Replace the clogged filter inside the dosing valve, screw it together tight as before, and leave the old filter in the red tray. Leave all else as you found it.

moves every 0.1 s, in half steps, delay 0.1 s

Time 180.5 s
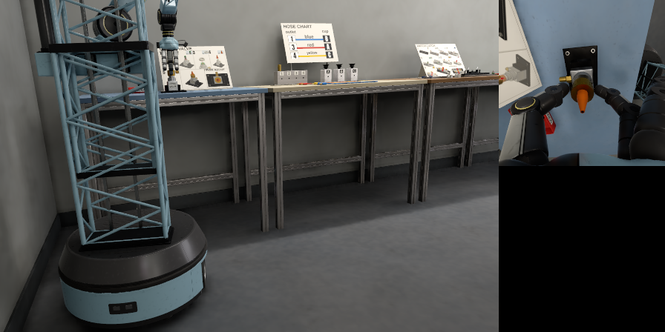C513 R395484764500600500519500402046t500465676i530623659m500533678r470625657e430345679

R500500500
hold
Rt500502500i500502498m500499500
Rt500505500m500496500
Rt500505500
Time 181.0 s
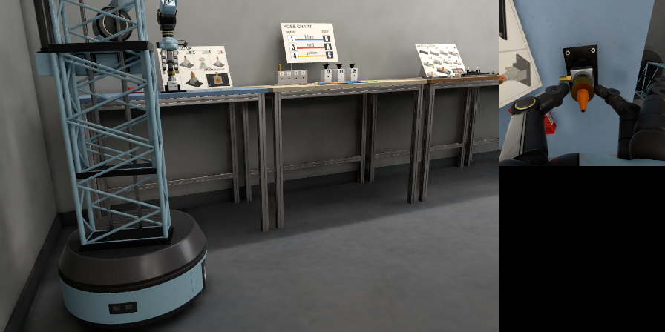C513 R395484764500600500518500402043t500466676i530622660m500532678r470625657e429344679

Rt500505500m500496500
R500500500500502500500t500505500m500496500
Rt500505500m500501500
R500500500500504500500t500501500m500499500
R500500500500508500500t500511496i500501499m500481494r500496503
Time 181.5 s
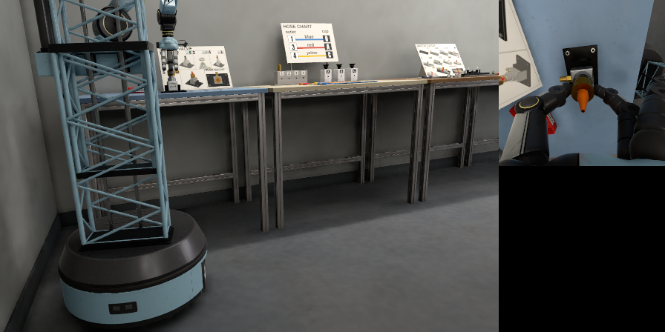C513 R395484764500600500517500402036t500471676i530622660m500531678r470625657e429344679

R500500500500516500500t500521492i500497502m500465486r500493506
R500500500500534500500t500528487i500494505m500456479r500493506
R500500500500556500500t500528488i500493506m500458480r500492506
R500498500500580500500t500528488i500494504m500457480r500492506
R500498500500594500500i500495503r500492506
